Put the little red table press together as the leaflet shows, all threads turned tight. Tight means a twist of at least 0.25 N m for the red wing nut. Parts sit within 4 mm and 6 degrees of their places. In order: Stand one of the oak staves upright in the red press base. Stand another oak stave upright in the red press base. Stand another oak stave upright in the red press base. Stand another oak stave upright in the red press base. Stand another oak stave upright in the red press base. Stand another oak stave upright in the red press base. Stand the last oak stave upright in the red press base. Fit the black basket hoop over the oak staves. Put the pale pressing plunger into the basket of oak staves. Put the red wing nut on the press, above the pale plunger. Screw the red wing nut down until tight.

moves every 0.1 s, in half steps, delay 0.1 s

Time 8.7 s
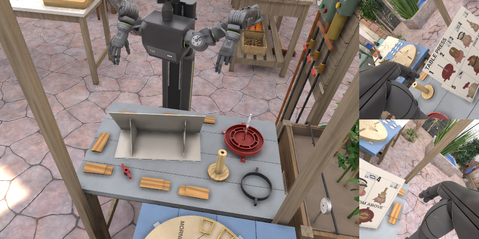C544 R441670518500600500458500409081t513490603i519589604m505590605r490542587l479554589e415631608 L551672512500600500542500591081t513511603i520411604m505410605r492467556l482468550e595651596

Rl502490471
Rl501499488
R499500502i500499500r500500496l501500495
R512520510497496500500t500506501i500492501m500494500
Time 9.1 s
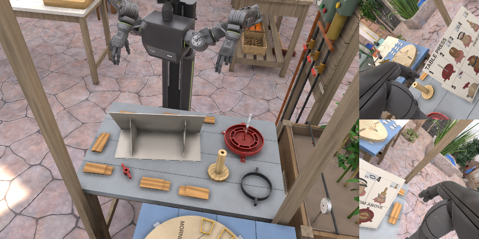C544 R441670518500600500458500409081t513489603i520589604m505590605r491533559l482532553e415631608 L551672512500600500542500591081t513511603i520411604m505410605r492466555l482468550e595651596

R535554523493490502500t500511501m500489500e479506504
R555582537489486504500t500508501i500493501m500490500l500500499e469512500
R567596544486482504500t500505500i500496500m500495500e471514494
R571600545485482503500t500503500m500499500r500501499e479518485
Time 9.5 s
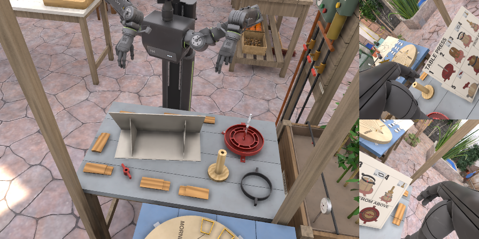C544 R446680522498600496462496407069t513499605i520580606m505579605r491533556l482533550e413631608 L551672512500600500542500591081t513511603i520411604m505410605r492466555l482468550e595651596

R571602545485480503500t500510501i500495500m500496500r500501498l500500498
R573602544487480503500t500501500i501500500m500499500r500500499l500500499
R571602542487480503500t500498500i500501500l500500501
R570602541489482501500r500500501l500500501
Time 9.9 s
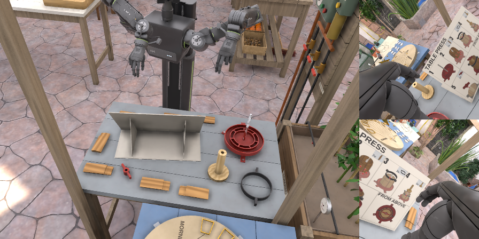C544 R458697528497599487473487405061t513504605i520577605m505577605r491534555l482533549e411633606 L551672512500600500542500591081t513511603i520411604m505410605r492466555l482468550e595651596

R569604538490484500500
R567604532493486496500e548524451
R568604524495486493500e535546435
R566604517496488489500e510580418
